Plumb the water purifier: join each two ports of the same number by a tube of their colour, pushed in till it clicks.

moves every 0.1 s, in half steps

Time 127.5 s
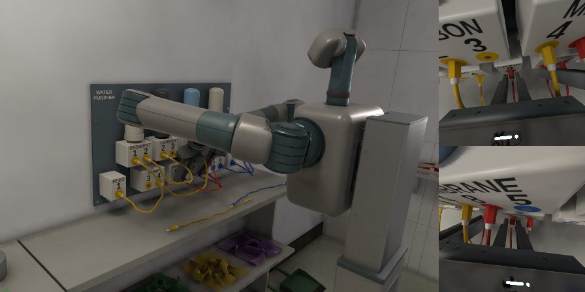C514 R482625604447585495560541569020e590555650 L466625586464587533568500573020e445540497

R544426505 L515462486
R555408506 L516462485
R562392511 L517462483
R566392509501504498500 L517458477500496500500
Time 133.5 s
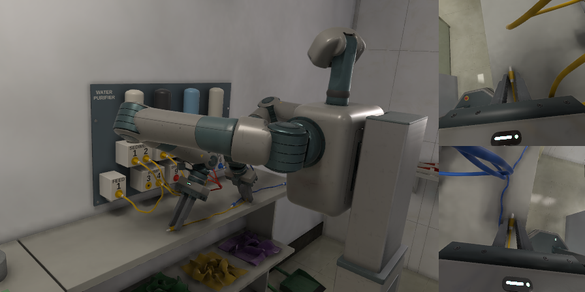C514 R540649600530586541580500441021e561553636 L469649526464587465431500572020e443550495

R499502494499500502479 L503500500502500501479
hold
hold
L500500500
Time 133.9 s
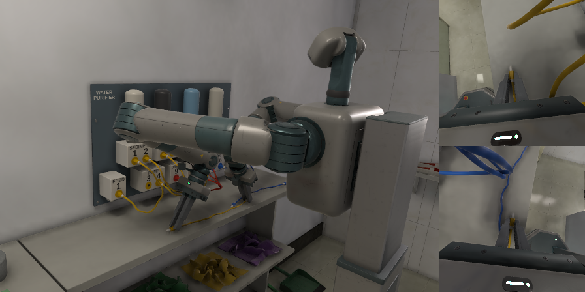C514 R540649599530586541580500441014e561554636 L469649526464587466431500572014e443550495

hold
hold
hold
R502480494 L502478497
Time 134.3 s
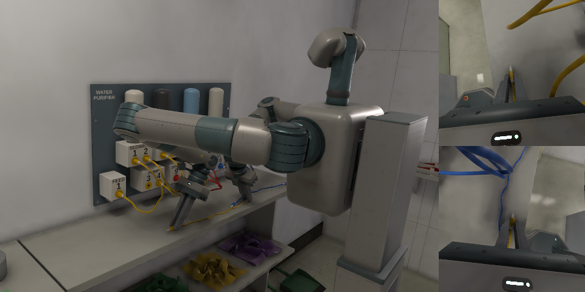C514 R540649599530586541580500441014e561554636 L469649526464587466431500572013e443550495

R506454492 L506452495
R511418488499498502500e511440505 L515418486
R517398483500496500500e509426502 L524398478
R512400474502484501500e495426489 L528388469497508500500
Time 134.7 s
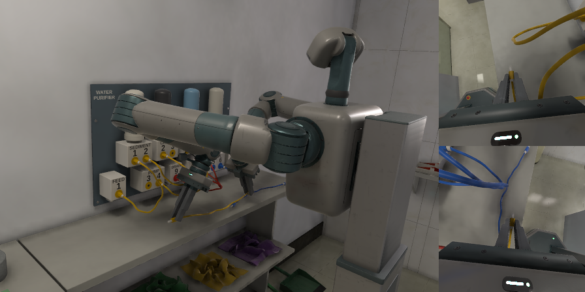C514 R541637597528587540581501442014e562545636 L471637524464587466431499572013e443542492

R502414467503472502500 L526390465494520498500
R486426462504462505500 L517392470492532497500
R474428464505460506500e470424463 L508396479494538495500e507420463
R465430470504460508500e475408457 L503402492494542498500e511422468
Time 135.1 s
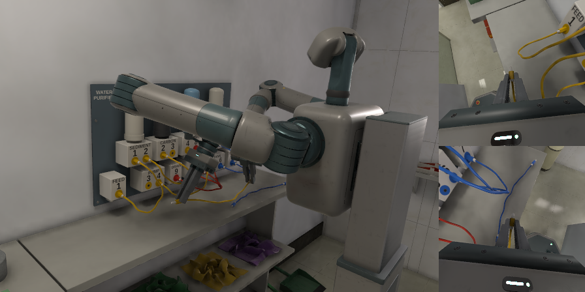C514 R539623592517587547591504459014e559533632 L474618519460587470444502583013e443528487

R460432473504458508500e484412461 L503410500494544498500e513432472
R455434477501458508500e497432473 L505422511494544498500e514446481
R450436481501458508500e506446485 L506432519494544498500e512454487
R443438486501458508500 L506444529493542500500
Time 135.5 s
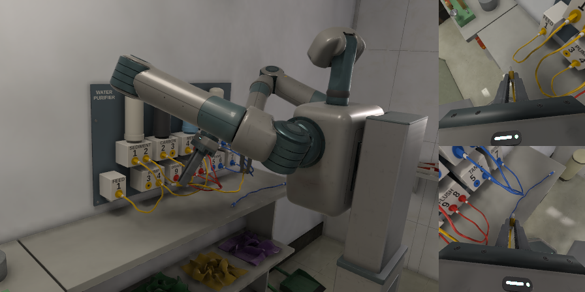C514 R533612587502586551598509481014e557519626 L474605520455587478465505594013e446516482

R439442488500458510500 L505454534493544500500
R437444491500458510500 L503466540493544500500
R433446493500458510500 L501472546493544500500
R429450495500458510500 L499482549494544501500
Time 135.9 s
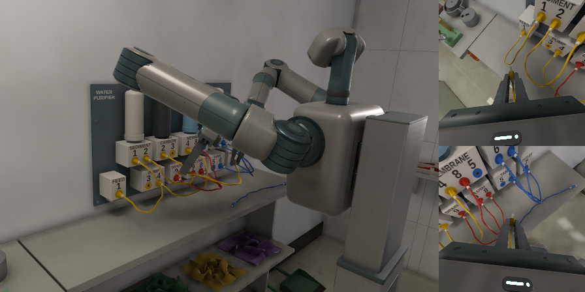C514 R520601585482586548598515510014e560512626 L475597527450586488495511599013e447512483

R425456497499458512500 L494488552494544501500
R423462500497458510500 L488496553494544501500
R420466501497458510500e532518531 L483502554494544501500e495510496
R417470501497458510500 L476508557496544502500e493514492
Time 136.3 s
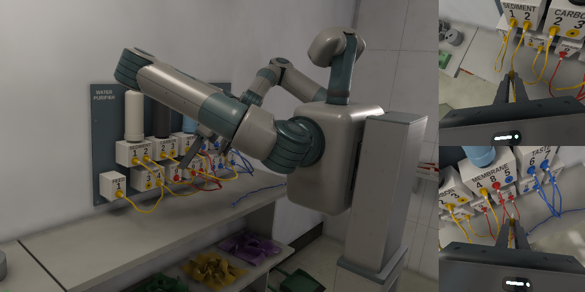C514 R506594585466585541592520535014e566511629 L472596537448586499522515596013e447513484

R417476501497458510500 L469512556496544502500
R414482502496458509500 L460516555496544502500
R413490501496458509500 L453522554496544502500
R408498497494458508500 L442534552495544504500
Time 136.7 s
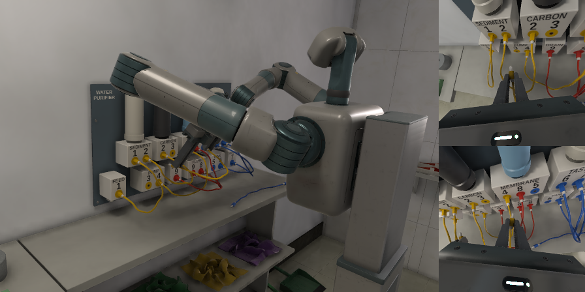C514 R490591585453584528579526556014e570516634 L465599547449585510547518586013e445517480

R406506493494460508500 L435550551496542505500
R409514485494470508500 L432572542498532503500e478556476
R419520475495480506500 L438590531500522503500
R435522470499490504500 L450592518
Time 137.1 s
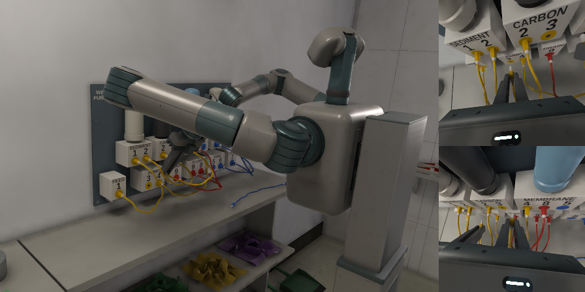C514 R476593584446583516566530569014e567523635 L455608555450585518563521575013e441526476

R452522470 L463584510502506501500
R468518476 L474566505
R480512483 L485548504
R492504491 L492526501
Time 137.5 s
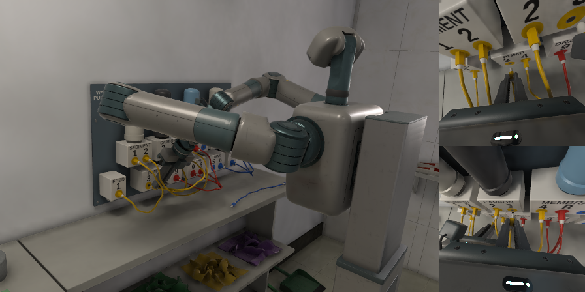C514 R466597579444582514564531571014e560526631 L447624557451585520565521573012e439535476

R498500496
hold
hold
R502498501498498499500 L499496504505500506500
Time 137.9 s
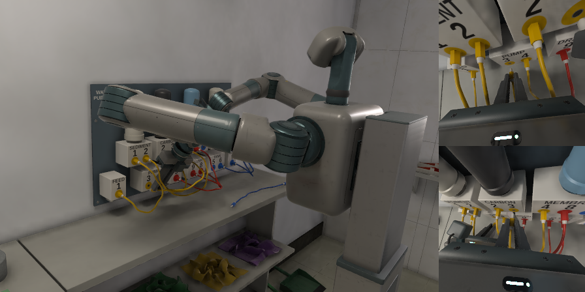C514 R466597578444582514564531571014e559526631 L447625557451585520565521573012e439536476

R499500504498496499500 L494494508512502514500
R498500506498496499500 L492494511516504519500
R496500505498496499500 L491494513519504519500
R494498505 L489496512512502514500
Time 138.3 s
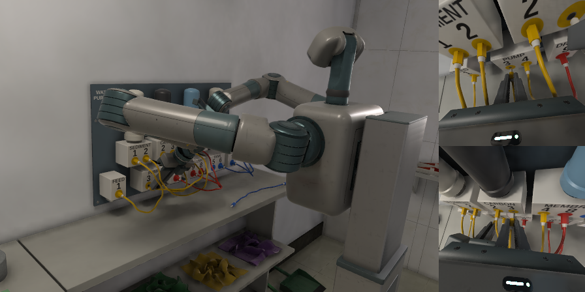C514 R465597579445582512562531572014e560527631 L445625558444578528565521573012e439539476

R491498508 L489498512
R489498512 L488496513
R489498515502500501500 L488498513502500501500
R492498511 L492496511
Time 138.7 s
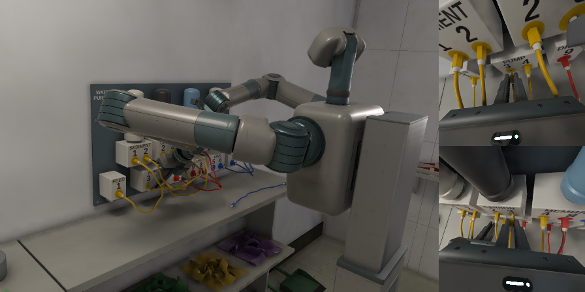C514 R463597581445583512562531572014e560527631 L443625560442576529564521574012e439540476

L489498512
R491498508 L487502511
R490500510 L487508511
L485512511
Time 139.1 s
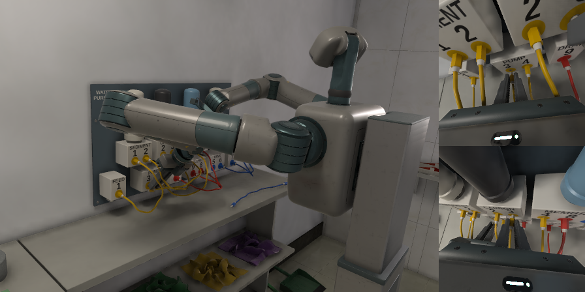C514 R463597581445583512562531572014e560528631 L443625560442576529564521574012e439540476

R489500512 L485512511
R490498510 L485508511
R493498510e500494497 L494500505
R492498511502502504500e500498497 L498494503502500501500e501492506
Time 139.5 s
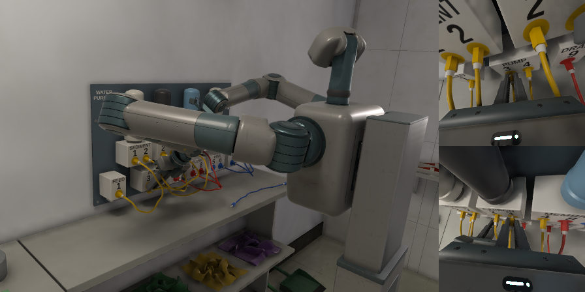C514 R462598582446583511562531573014e560527631 L441627562441575530564521574012e438542476

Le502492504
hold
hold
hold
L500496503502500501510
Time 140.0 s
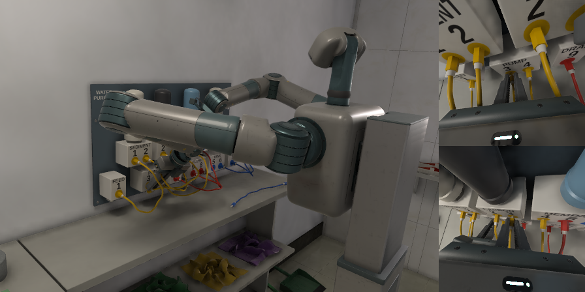C514 R462598582445583511562531572014e560527631 L441627562441575531564520574012e439541476

L503498500500500500507
L508498496
L510500493
L509500494
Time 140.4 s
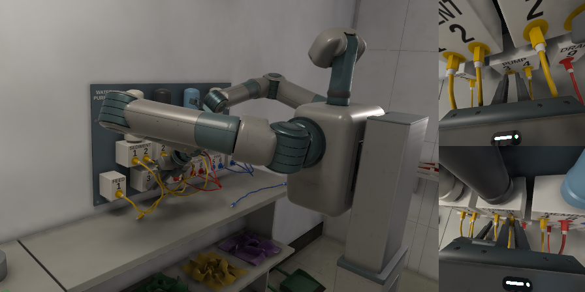C514 R462598582445583511562531572014e560527631 L441626561441575531564520574019e439541476

L505500496
hold
hold
hold
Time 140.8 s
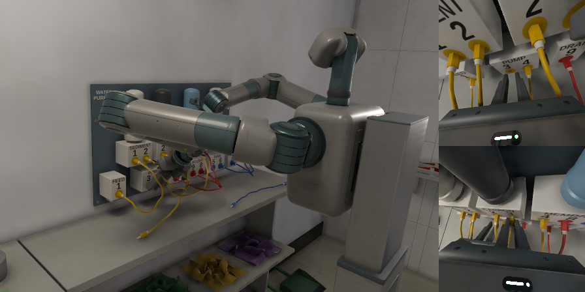C514 R462598582445583511562531572014e560527631 L442627561441575531564520574019e439541476

hold
hold
hold
hold
L499500502
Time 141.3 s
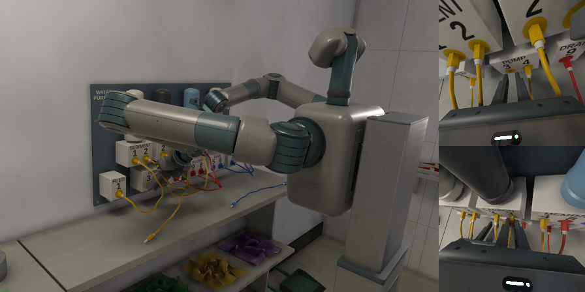C514 R462598582445583511562531572014e560527631 L442627561441575531564520574019e439541476

hold
hold
L502500501
hold
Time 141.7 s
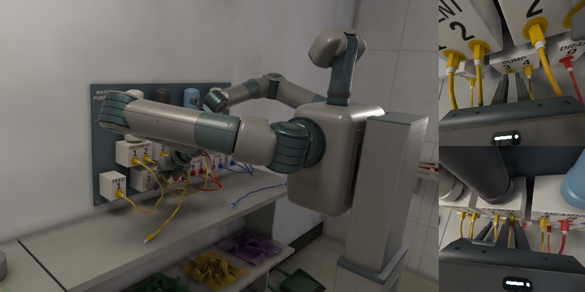C514 R462598582445583511562531572014e560527631 L442627561441575531564520574019e439541476

hold
L500500500498500499481
hold
hold
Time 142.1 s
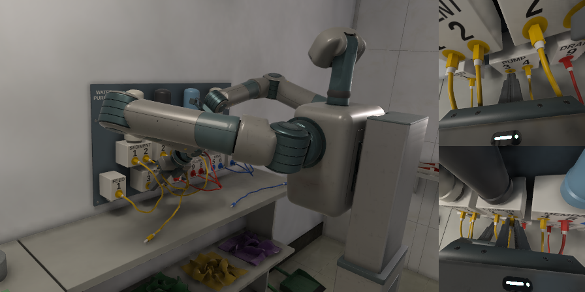C514 R462598582445583511562531572014e560527631 L442627561442575530565520574000e439541476

hold
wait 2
R483498520504502505500 L489498512502500504500
R476500529 L476498522504500505500
R470500538505504506500 L471498526504500505500
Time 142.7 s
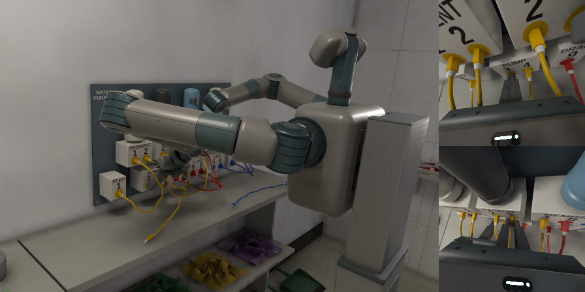C514 R461597582445583511561531573014e560527631 L441626562441574531564521574000e439541477

R464500543507504508500 L470498528504500505500
R465500541508506509500 L466498530505500506500
R464500543 L463498530
L463498530
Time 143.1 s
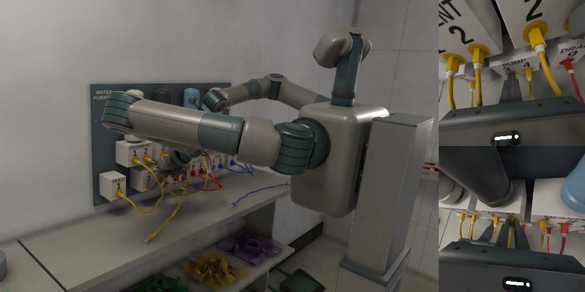C514 R461597583445583512562531572014e560529631 L441626562441574531565521573000e439542477

R469502539 L465498527
R481502526505502506500 L478500516503498502500
R492500511502502504500 L492500507502498501500
R502500501500500503500 L501502498500498500500
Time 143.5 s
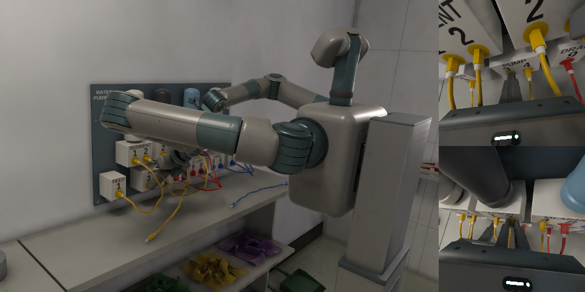C514 R461597583445583511562531572013e560528631 L441626562441575530565521574000e439541477

R508500496500500500500 L510502493498500499500
R509500494 L510502493
hold
hold
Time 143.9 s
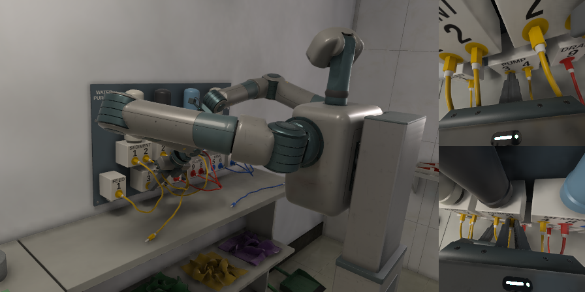C514 R461597583445583511562531572013e560527632 L441627562442576530565521573000e438541477

hold
hold
hold
hold
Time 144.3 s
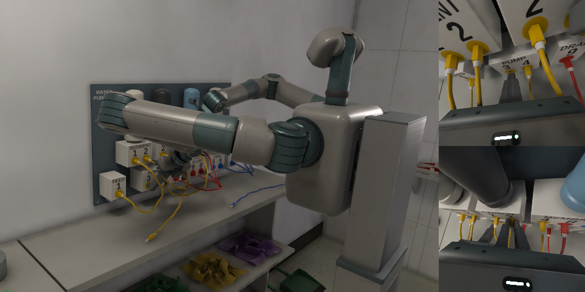C514 R461597583445582512562531572013e560527631 L442627561442576530565521573000e439541476

L504496498
L507494498
hold
hold
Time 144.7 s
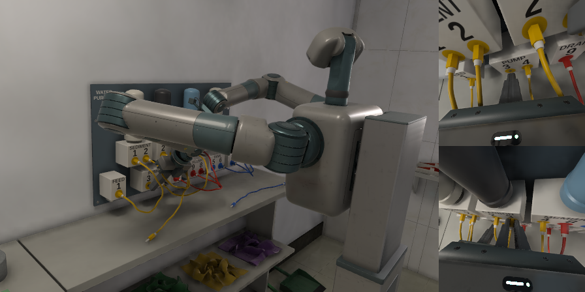C514 R461597583445582512562531572013e560527631 L442627561442576530565520573000e439541476

hold
L514482495503498492500
L523466489506498485500
L535442483509498474500
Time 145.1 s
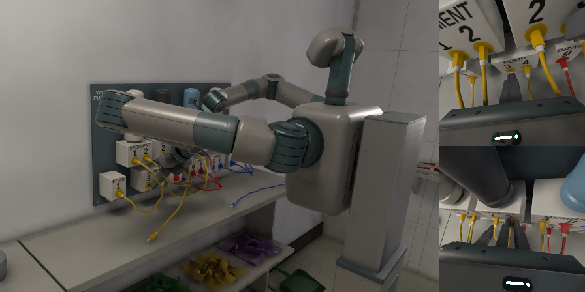C514 R461597583445582512562531572013e560527631 L444623560446578531565515574000e438539473

L543426479511496468500
L542412476513492465500e501452424
L542406474512490467500
L537400473514488468500
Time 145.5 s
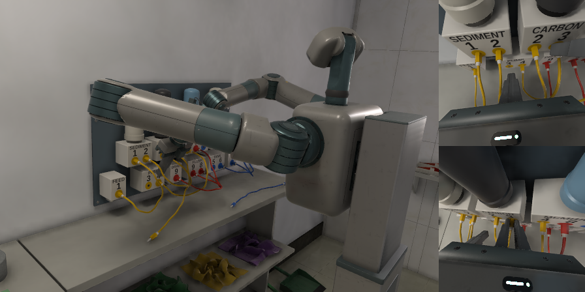C514 R461597583445582512562531572013e560527631 L451608556461585536563496578000e439531460

L535402469512484469500
L528412456510476473500
L521430444504468478500
L514454433499460484500e512468464
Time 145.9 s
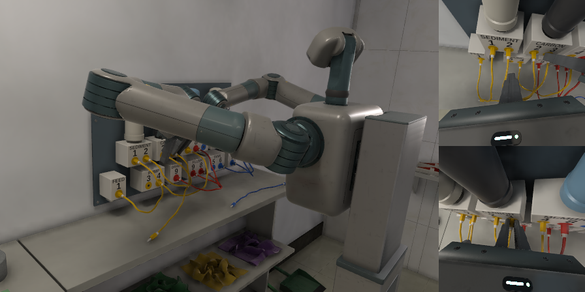C514 R461597583445582512562531572013e560527631 L455594547470588535548482586000e440525448

L509474430494458491500
L505488429492456494500
L503494428491456496500
L503498428489456495500
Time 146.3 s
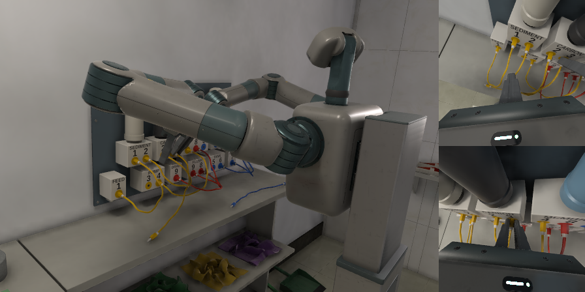C514 R461597583445582512562531572013e560527631 L456592535466591523522484596000e442521444

L504498431489456495521
L508502432490456493500
L511508434492456494500
L515514436492456494500
